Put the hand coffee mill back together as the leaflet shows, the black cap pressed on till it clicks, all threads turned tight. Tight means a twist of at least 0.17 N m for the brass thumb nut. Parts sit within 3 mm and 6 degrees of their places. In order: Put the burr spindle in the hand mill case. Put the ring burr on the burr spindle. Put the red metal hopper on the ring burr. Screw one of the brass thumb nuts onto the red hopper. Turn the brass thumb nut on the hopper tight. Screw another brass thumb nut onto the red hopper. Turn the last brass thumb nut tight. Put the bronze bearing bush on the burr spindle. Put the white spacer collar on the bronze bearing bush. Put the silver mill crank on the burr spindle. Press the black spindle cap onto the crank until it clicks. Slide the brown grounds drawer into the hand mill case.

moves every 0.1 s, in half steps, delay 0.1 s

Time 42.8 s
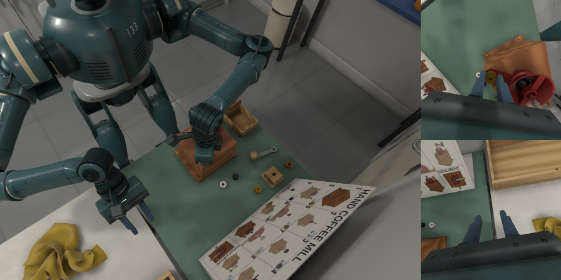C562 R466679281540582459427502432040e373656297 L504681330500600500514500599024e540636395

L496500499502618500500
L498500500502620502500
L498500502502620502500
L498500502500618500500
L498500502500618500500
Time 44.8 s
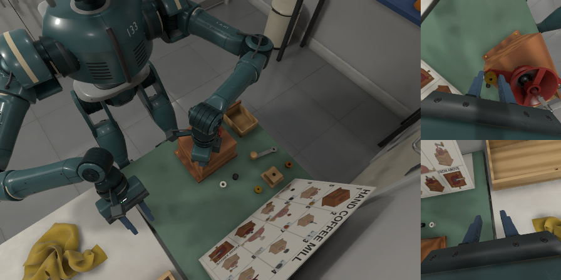C562 R466679281540582459427502432040e373656297 L504681330500600500508500600031e540635395

L500500500500382500500
L500500500500382500500
L500500500500382500500
L500500500500382500500
L500500500500382500500
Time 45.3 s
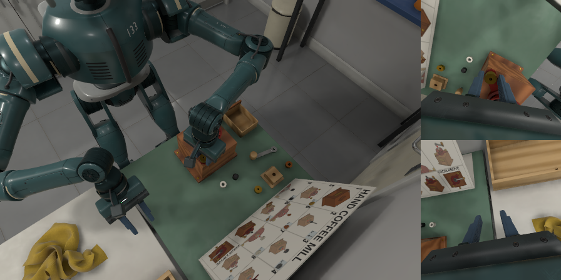C562 R466679281540582459427502432040e373656297 L504681330500600500414500552031e540636395

L500500500500382500500
L500500500500382500500
L500500500500382500500
L500500500500382498500
L500500500500382498500
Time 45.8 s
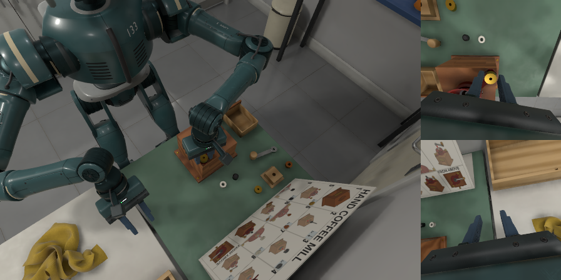C562 R466679281540582459427502432040e373656297 L504681330500600500416499446031e540636395

L500500500500382500500
L500500500500382500500
L500500500500382500500
L498500500500382500500
L500500500500382500500
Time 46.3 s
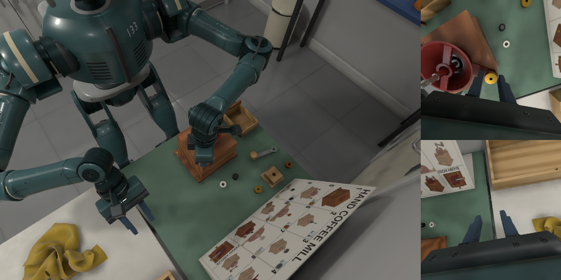C562 R466679281540582459427502432040e373656297 L504681330500600500512500401031e539637395

L500500500500390500500
L500500500500430500500
L500500500500484500489
L500500500500546500500
L500500500500594500500
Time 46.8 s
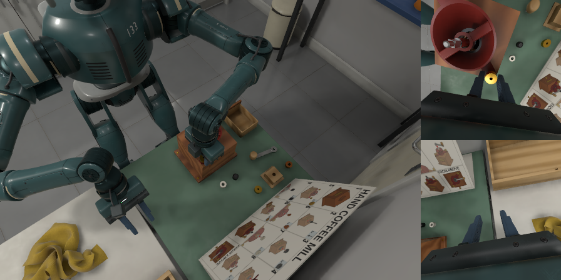C562 R466679281540582459427502432040e373656297 L504681330500600500564500423024e539637395

L500500500500614500500
L500500500500618500500
L500500500500620500500
L500500500500618500500
L500500500500618500500
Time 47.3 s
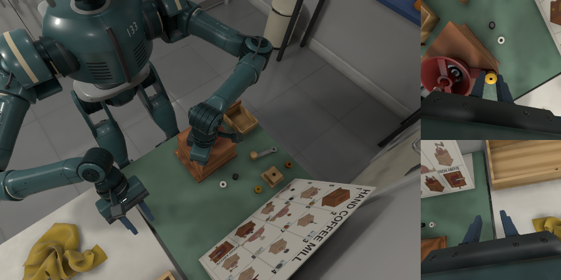C562 R466679281540582459427502432040e373656297 L504681330500600500463500407024e539637395

L500500500500618500500
L500500500500618500500
L500500498500618500500
L498500498500618500500
L498500498500618500500
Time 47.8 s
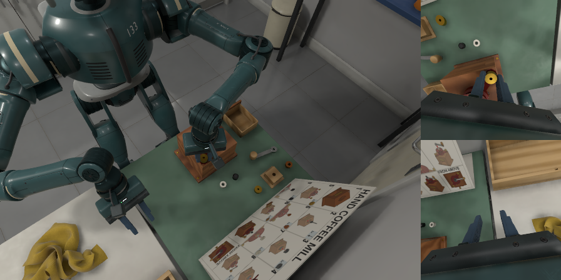C562 R466679281540582459427502432040e373656297 L504681330500600500400500492024e540637395

L498500498500620500500
L498500500500620500500
L498500500500618500500
L498500500500618500500
L498502500500618500500
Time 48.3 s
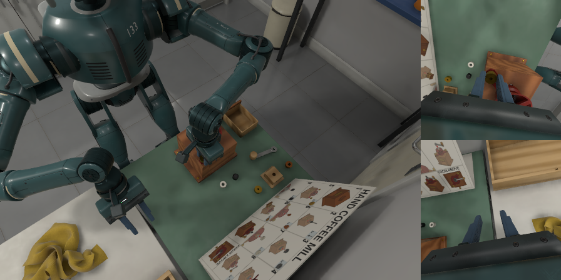C562 R466679281540582459427502432040e373656297 L504681330500600500449500586024e540636395

L498502500500618500500
L498502500500620500500
L498502500502620500500
L498502500502618500500
L498502500502618500500
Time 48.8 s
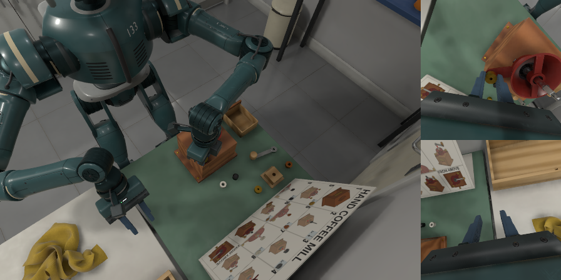C562 R466679281540582459427502432040e373656297 L504681330500600499555500583024e540636395

L498502500500618500500
L498502500500618500500
L498502500502618500500
L498502502502610500500
L498502500500570500500
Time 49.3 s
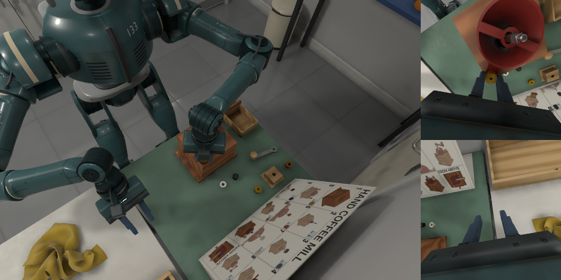C562 R466679281540582459427502432040e373656297 L504681330500600500599500488024e539636395

hold
L500500500500504500500
hold
hold
L500500500500450500510
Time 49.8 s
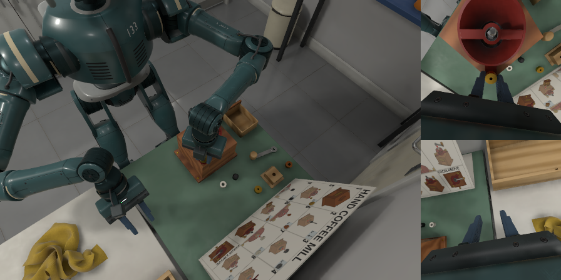C562 R466679281540582459427502432040e373656297 L504681330500600500595500468024e540636395

L498500500500400500507
L498502500500382500500
L500500500500382500500
L502500500500382500500
L500500500500382500500e503494505
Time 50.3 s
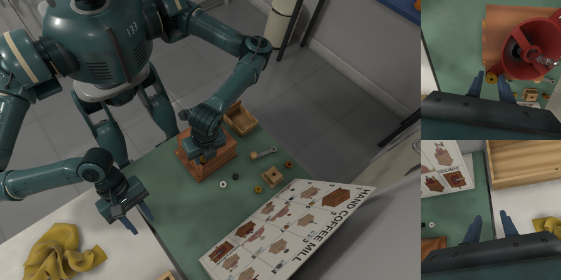C562 R466679281540582459427502432040e373656297 L504681330500600500583500556031e539636395

L500500500498382500500
L500500500498382500500
L500500500500382500500
L500500500500382500500
L500500500500382500500
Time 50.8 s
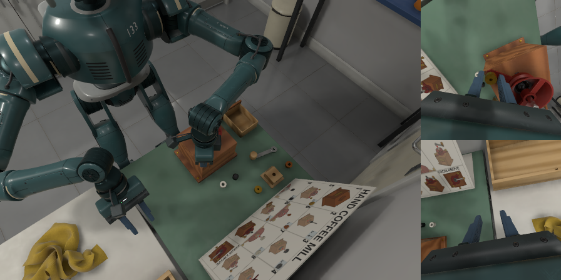C562 R466679281540582459427502432040e373656297 L504681330500600500486500599031e539636395

L500500500500382500500
L500500500500382500500
L500500500500382500500
L500500500498382500500
L500500500498382500500
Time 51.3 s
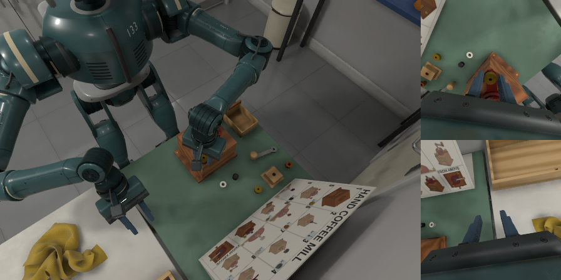C562 R466679281540582459427502432040e373656297 L504681330500600500405500531031e539636395

L500500500500382500500
L500500500500382500500
L500500500500382500500
L500500500500382500500e502494502
L500500500500380500500
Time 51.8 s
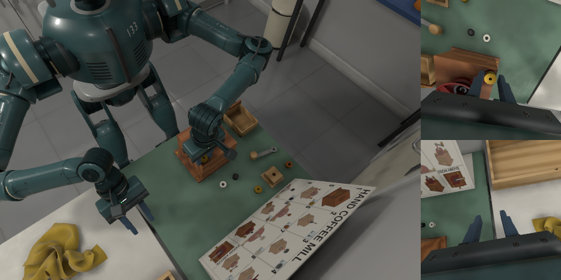C562 R466679281540582459427502432040e373656297 L504681330500600500430500429031e539637395

L500500500500380500500
L500500500500382500500
L500500500500382500500
L500500500500382500500
L500500500500390500500
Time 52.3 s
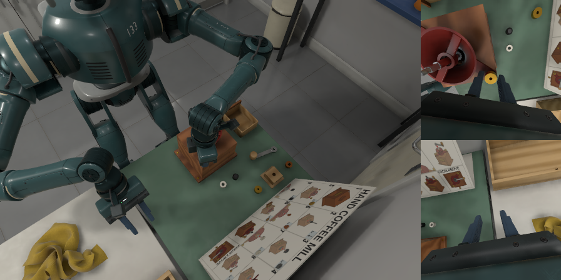C562 R466679281540582459427502432040e373656297 L504681330500600500534500406031e539636395

L500500500500432500500
L500500500500484500489
L500500500500546500500
L500500500500594500500
L500500500500614500500
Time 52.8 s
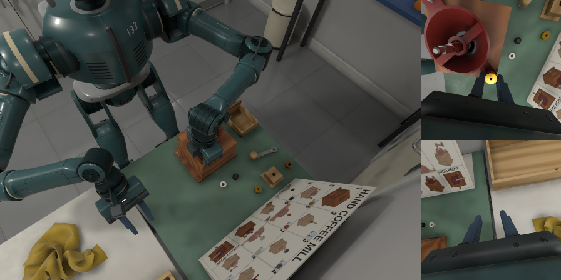C562 R466679281540582459427502432040e373656297 L504681330500600500549500413024e539637395

L500500500500618500500
L500500500500620500500
L500500500500618500500
L500500500500618500500
L500500500500618500500
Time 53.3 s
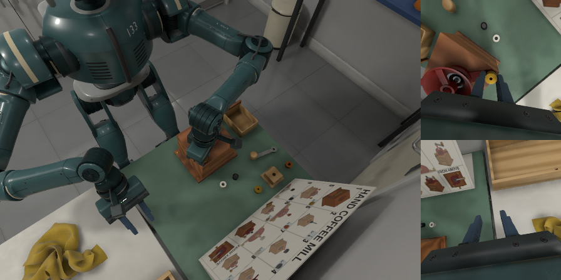C562 R466679281540582459427502432040e373656297 L504681330500600499444499417024e540636395

L500500498500618500500
L500500498500618500500
L500500498500618500500
L498500498500618500500
L498500498500620500500
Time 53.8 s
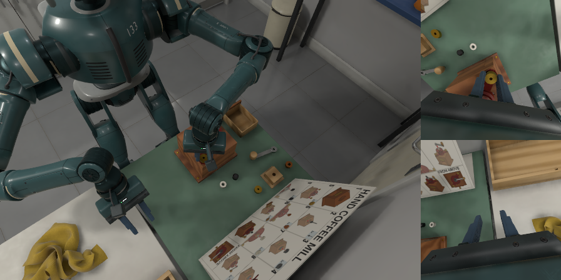C562 R466679281540582459427502432040e373656297 L504681330500600500401500514024e540636395

L498500498500620500500
L498500498500618500500
L498500500500618500500
L498500500500618500500
L498500500500618500500
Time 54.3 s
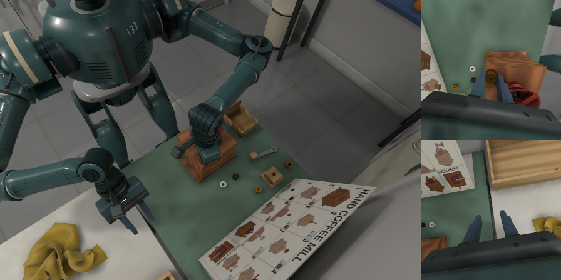C562 R466679281540582459427502432040e373656297 L504681330500600500469500595024e540636395

L498500500500618500500
L498500500500620500500
L498500500500620500500
L498500500502618500500
L498500502502618500500
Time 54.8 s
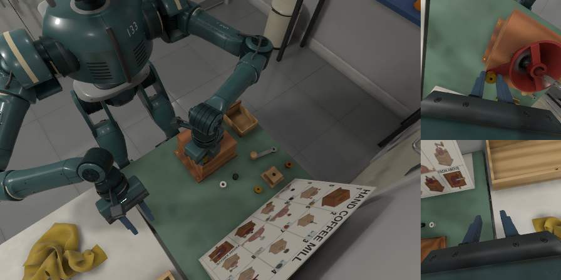C562 R466679281540582459427502432040e373656297 L504681330500600499572500569024e540636395

L498500502500618500500
L498502502500618500500
L498502502502610500500
L498500502502570500500
hold
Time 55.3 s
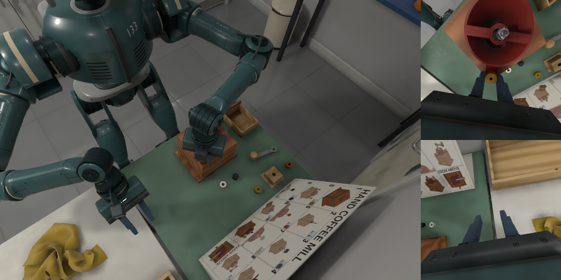C562 R466679281540582459427502432040e373656297 L504681330500600499595500470024e540636395

L500500502500504500500
hold
L500500502500492500510
L500500502500450500507
L500500500500404500500
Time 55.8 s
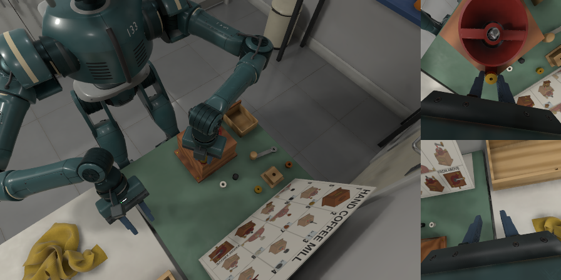C562 R466679281540582459427502432040e373656297 L504681330500600499597500474032e540636395

L500502500500384500500
L500502500500382500500
L500500500500382500500
L500498500500380500500
L500500500500380500500
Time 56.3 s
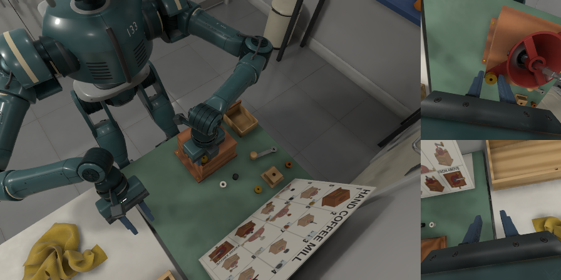C562 R466679281540582459427502432040e373656297 L504681330500600500568500573031e540637395

L500500500500382500500e503494505
L500500500500382500500
L500500500498380500500
L500500500498382500500
L500500500500382500500
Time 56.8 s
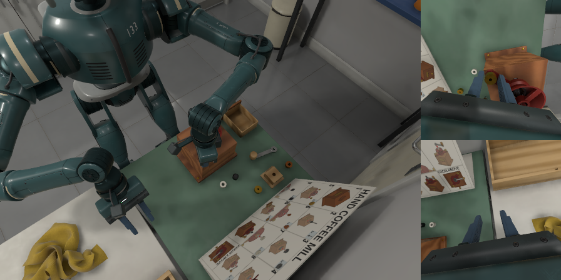C562 R466679281540582459427502432040e373656297 L504681330500600499463501593031e540636395

L500500500500380500500
L500500500500382500500
L500500500500382500500
L500500500500382500500
L500500500498382500500
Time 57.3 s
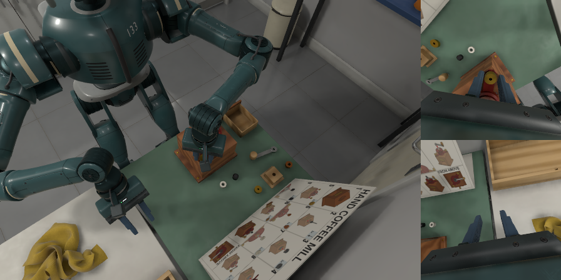C562 R466679281540582459427502432040e373656297 L504681330500600500400500508031e539636395

L500500500498380500500
L500500500500380500500
L500500500500382500500
L500500500500382500500
L500500500500390500500e502494502
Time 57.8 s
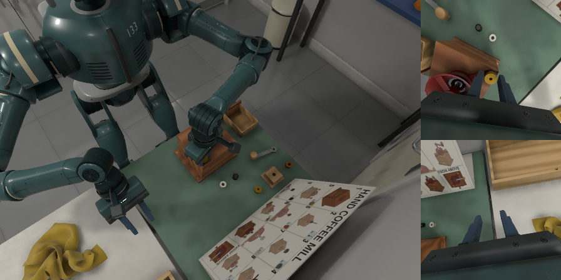C562 R466679281540582459427502432040e373656297 L504681330500600499449500414031e540637395

L500500500500430500500
L500500500500482500487
L500500500500542500500
L500500500500586500500
L500500500500604500500
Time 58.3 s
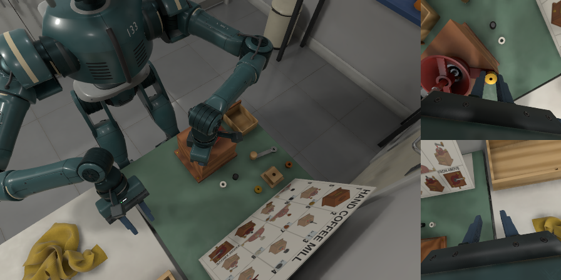C562 R466679281540582459427502432040e373656297 L504681330500600499467499406024e540636395

L500500500500606500500
L500500500500606500493
L500500498500606500504
L500500498500606500500
L498500498500606500500
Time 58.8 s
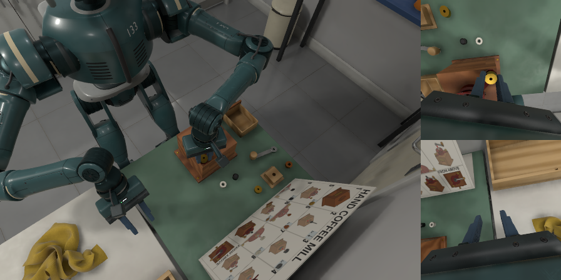C562 R466679281540582459427502432040e373656297 L504681330500600499403500477023e540636395

L498500498500606500500
L498500498500608500500
L498500498500608500500
L498500500500606500500
L498500500500606500500
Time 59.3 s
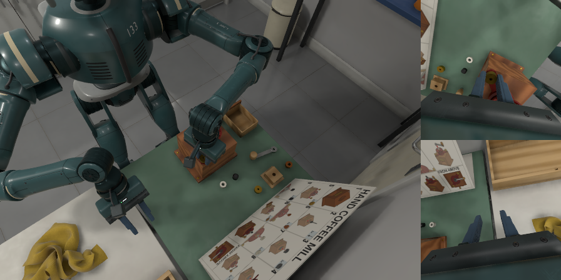C562 R466679281540582459427502432040e373656297 L504681330500600500428500570023e540636395

L498500500500606500500
L498500500500606500500
L498500500500606500500
L498500500500608500500
L500500500500602500500
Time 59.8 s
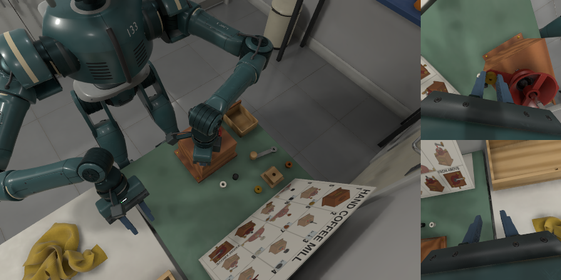C562 R466679281540582459427502432040e373656297 L504681330500600499519501598023e540636395

L500500500500570500500
L500502498500534500500
hold
hold
L500500500500502500511
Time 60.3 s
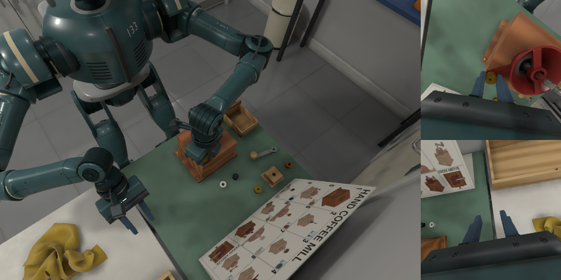C562 R466679281540582459427502432040e373656297 L504681330500600499558500581024e540636395

hold
hold
hold
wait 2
L500484500
L500468500500498500500
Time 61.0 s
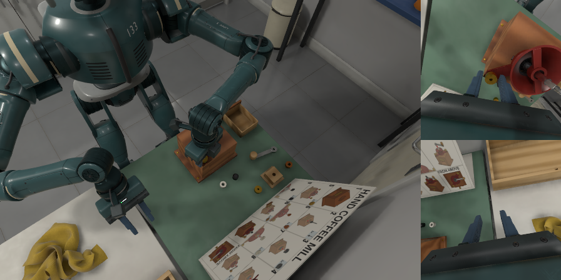C562 R466679281540582459427502432040e373656297 L504681330500600500559500581035e540636395

L503472496500486500500
L507486495500472500507
L518498491500454500500
L531502487500438500500
L542510483500426500500
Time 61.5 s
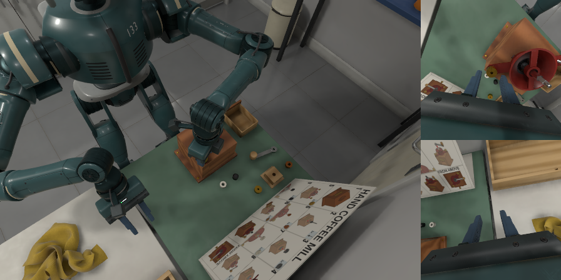C562 R466679281540582459427502432040e373656297 L506676329500600499541501591042e539634395

L550514483500418500500
L552516481500414500500
L550518483500414500500
L543518486500416500500
L541518487498416498500
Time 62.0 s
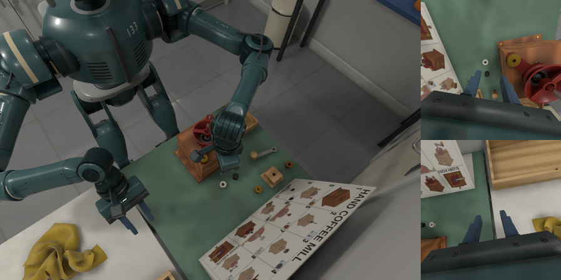C562 R466679281540582459427502432040e373656297 L518680324500600500466500594042e540635395

L538518491498414498500
L536520494500414500500
L531520496500414500500
L527520497500416500500
L523518498500416500500
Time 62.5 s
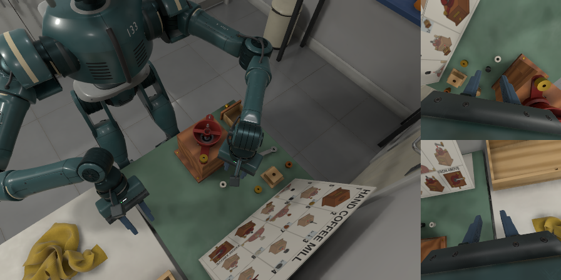C562 R466679281540582459427502432040e373656297 L529685321500600500408500540042e540638395

L523518498500414498500
L522520500498414498500
L520524500498414500500
L523524498500414500500
L525524496500416500500
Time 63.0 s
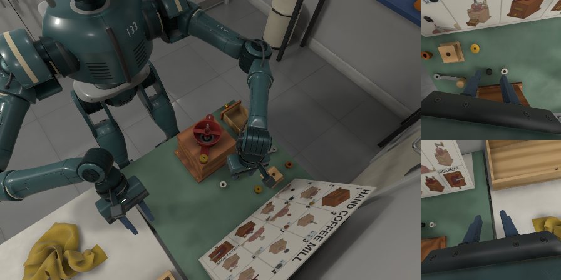C562 R466679281540582459427502432040e373656297 L535691321500600499408499461042e540641396

L528526493500416500500
L530526491500414500500
L534528490500414500500
L537530488500418498500
L535526488500428498500
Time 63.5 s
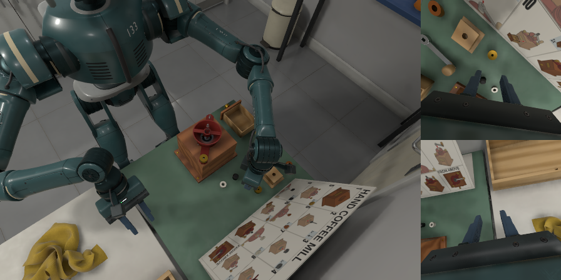C562 R466679281540582459427502432040e373656297 L543698319499600500465499406042e538644394

L530520489498442500500
L524514492498458500500
L515510495500472500500
L507504497500486498500
hold
